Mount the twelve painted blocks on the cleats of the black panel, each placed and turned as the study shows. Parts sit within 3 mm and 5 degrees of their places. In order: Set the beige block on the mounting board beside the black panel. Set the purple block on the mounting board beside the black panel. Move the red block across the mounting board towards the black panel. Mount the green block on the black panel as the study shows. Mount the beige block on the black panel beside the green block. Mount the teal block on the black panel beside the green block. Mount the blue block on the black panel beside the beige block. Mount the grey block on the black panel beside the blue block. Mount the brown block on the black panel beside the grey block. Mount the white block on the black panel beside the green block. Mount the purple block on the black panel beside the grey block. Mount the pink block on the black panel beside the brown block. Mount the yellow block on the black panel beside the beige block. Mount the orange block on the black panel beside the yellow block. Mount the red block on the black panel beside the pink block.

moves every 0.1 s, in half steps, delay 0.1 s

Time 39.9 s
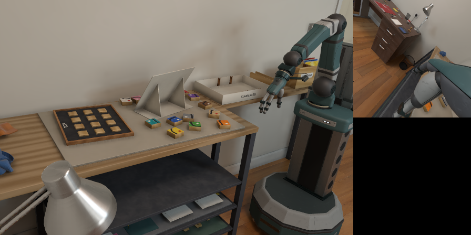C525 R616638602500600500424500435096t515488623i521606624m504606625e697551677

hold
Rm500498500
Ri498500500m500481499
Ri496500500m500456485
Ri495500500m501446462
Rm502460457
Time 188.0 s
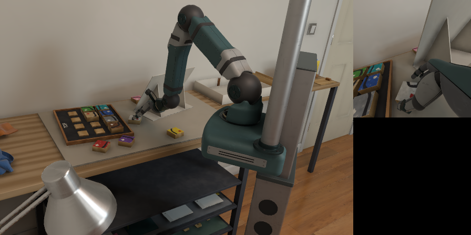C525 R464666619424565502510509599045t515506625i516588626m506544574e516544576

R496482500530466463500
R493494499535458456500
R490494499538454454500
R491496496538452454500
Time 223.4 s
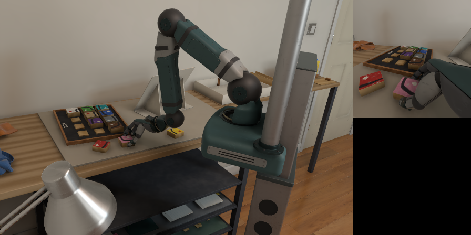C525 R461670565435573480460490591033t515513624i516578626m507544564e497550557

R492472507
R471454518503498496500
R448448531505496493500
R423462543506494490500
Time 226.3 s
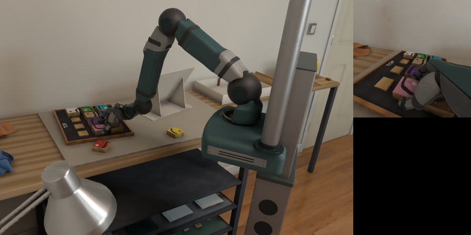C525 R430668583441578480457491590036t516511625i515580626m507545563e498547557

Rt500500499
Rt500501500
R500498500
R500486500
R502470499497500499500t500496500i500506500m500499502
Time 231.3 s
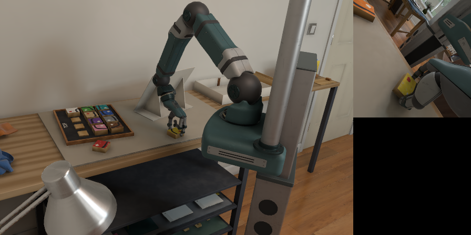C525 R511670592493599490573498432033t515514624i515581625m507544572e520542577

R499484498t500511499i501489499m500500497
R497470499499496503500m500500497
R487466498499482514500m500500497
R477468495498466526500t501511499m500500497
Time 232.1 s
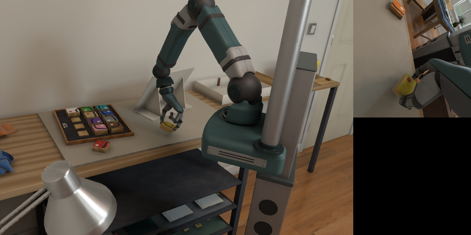C525 R502662590469593480592524468032t515515624i515580625m507544565e523533569

R457502505507428542500m500501498
R457500510508426539500
R458500512510426535500
R459500513514426533500
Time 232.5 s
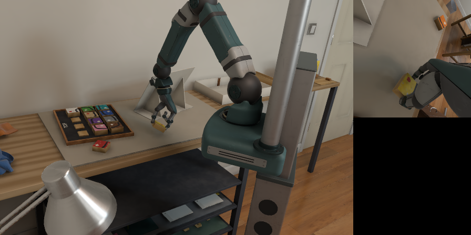C525 R493662591458584466586549513032t515515624i515580625m507545563e524529566

R460500515516426530500
R462500519519426526500
R461500521522424524500
R461498521525424520500
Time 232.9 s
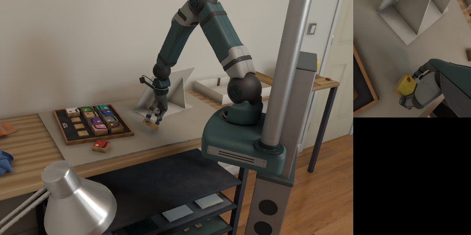C525 R483662594465580451547560564033t515515624i515580625m507545563e524528564

R462498523528426517500
R463498525531426515500
R465498528534426511500
R466498530537428509500
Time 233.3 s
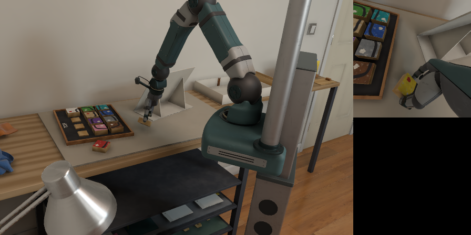C525 R476662599483587454496546589033t515515624i515580625m507545563e523529564

R469498531540430506500
R471498530542430502500
R472502532546432500500
R475508534547436499500
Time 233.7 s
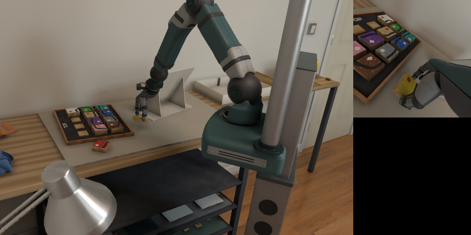C525 R470662607499598478447518583033t515515624i515580625m507545563e521530565

R479522532544446496500
R485534527537458496500
R491532516523474496500
R497522506511490499500
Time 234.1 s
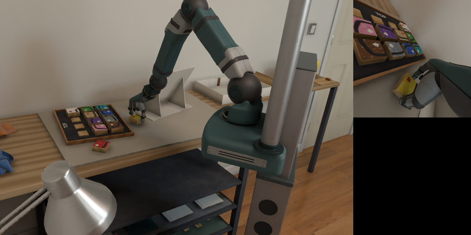C525 R466667615505600508421499561033t515515624i515580625m507545563e517535568

R498510501
hold
R500500500500500500500
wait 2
R500500500496508505500
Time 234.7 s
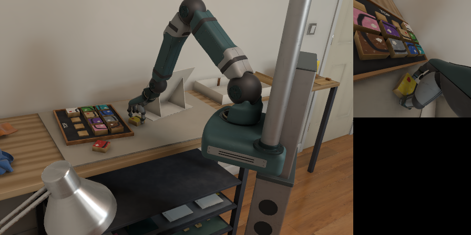C525 R466669615505599511419497559033t515515624i515580625m507545563e516538569

R501500502490518508500
R504500503484532516500
R505500504477544524500
R506502503476552531500
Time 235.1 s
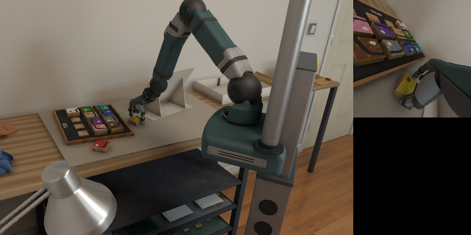C525 R466669615499600504428497569033t515515624i515580625m507545563e516538570

R509502504476554536500
R510502501479552541500
R509504500484550545500
R509506500486548549500
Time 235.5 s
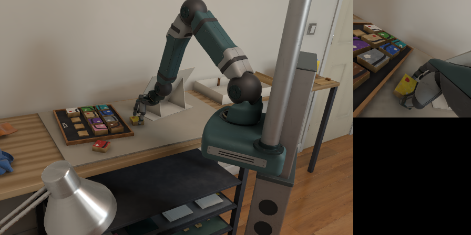C525 R466670616472596492461496592032t515515624i515580625m507545563e517539572

R511508499490544551500
R508506498495532544500
R504502498497520531500
R500490500500510516500
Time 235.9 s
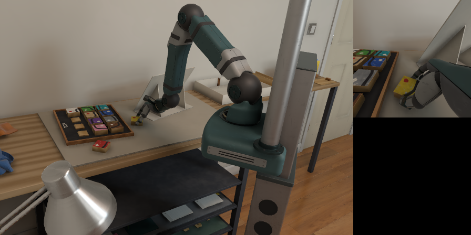C525 R467670615439579499493496600032t515515624i515580625m507545563e515545576

R496476500501502506500
R474458498502494499500
R449448494500488496500
R422460491501484493500
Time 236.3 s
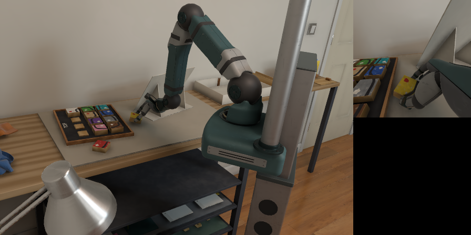C525 R464665615433574500495496600032t515515624i515580625m507545563e515543574

R400478489501480493500
R390492488502478492500
R389498486502478492500
R389498486502480492500
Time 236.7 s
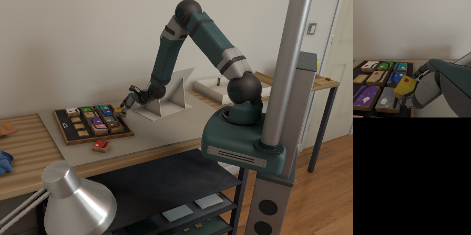C525 R445659613438578492481495598032t515515624i515580625m507545563e511540567

R388498487502482495500
R388498487502482495500
R389498486502482492500
R395498487503484494500
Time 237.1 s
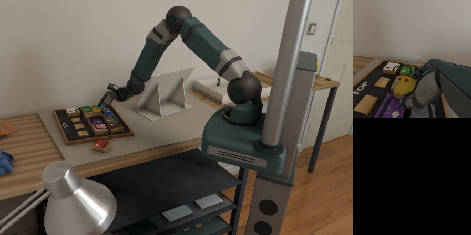C525 R424659610443581485469496595032t515515624i515580625m507545563e503547564

R405498489503486494500
R426500491503488496500
R454500496502494499500
R478498498500498500500
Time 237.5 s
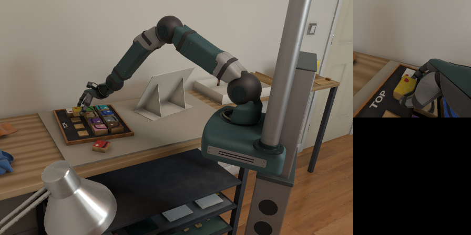C525 R401659607450584480457496590032t515515624i515580625m507545563e496555562

hold
hold
hold
R500518500502498499500
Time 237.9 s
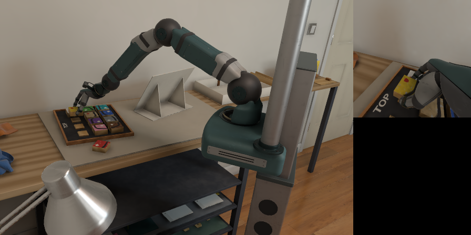C525 R398659607451585479456496590032t515515624i515580625m507545563e495557561

R500532500503496496500
R500532500
R500522500
R500514500
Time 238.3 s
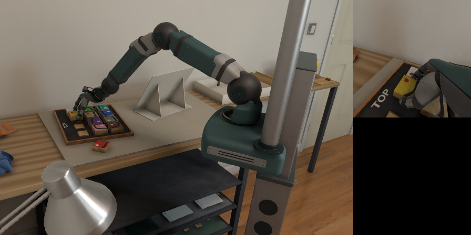C525 R398665607453586480454496589032t515515624i515580625m507545563e494560562

R500512500
R500510500
R500506500
R500504500
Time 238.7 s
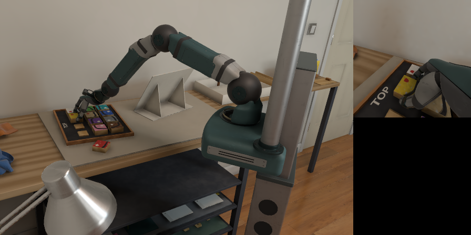C525 R398667607452586480454496589032t515515624i515580625m507545563e493563563

R500504500t501509499i501492500
R499502498t500503500i500497500
R501500497502498499500t500499500i500501500
Rt500497500i500503500
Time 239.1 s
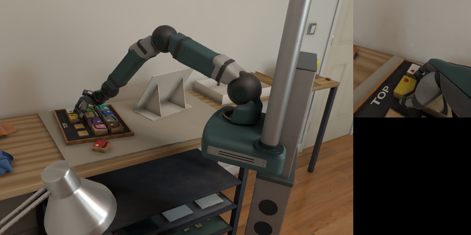C525 R398668606453586480454496589033t515515625i515581625m507545563e493563563

R502500499500500500500t500497500
hold
R500500500t500498500m500499502
R500498500m500499505
R500486500m500498507
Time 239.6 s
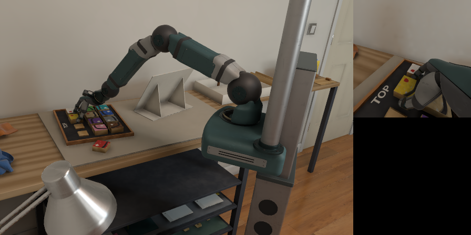C525 R398668606453586480454495588038t515511625i515583626m507545563e493563562

R504472500t500495500i500504500m500499507
R519466501501500497500m500500506
R539468504504498495500
R569480505508498493500
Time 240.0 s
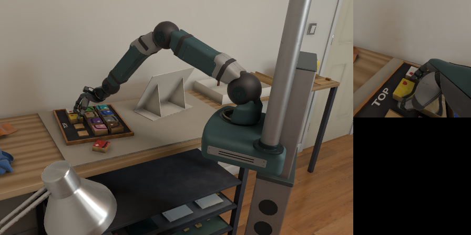C525 R400663606453586480454495588042t515507625i515586626m507543572e495558562

R595492507510498492500
R608498509510498490500
R612500509509498488500
R615502510509500488500
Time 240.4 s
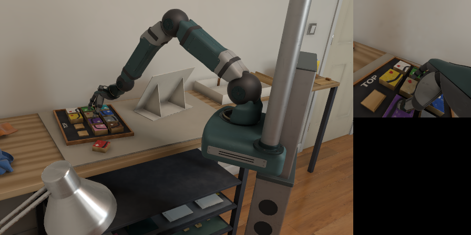C525 R418660608458590485452492587044t515506625i515587626m507543574e502547563

R618500510509500488500
R616500511508500486500
R615500510508500486500
R616500511508502486500
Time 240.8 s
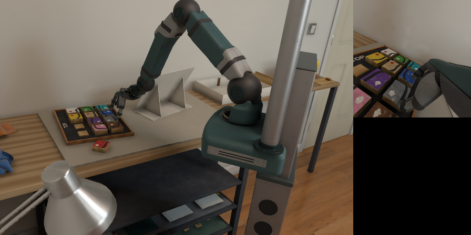C525 R441660610465593491451490587044t515506625i515587626m507543574e511538565

R617500513508502486500
R619500512508504486500
R618502510508506486500
R616502511507506487500
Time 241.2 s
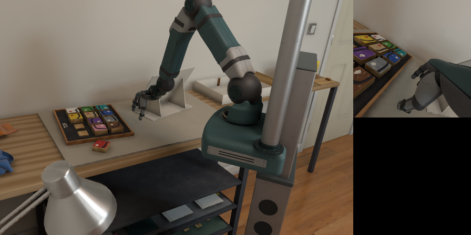C525 R469660613475597499452489587044t515506625i515587626m507543574e521532567

R617500513506508485500
R617500513506508485500
R617500513506510485500
R617502513503512485500
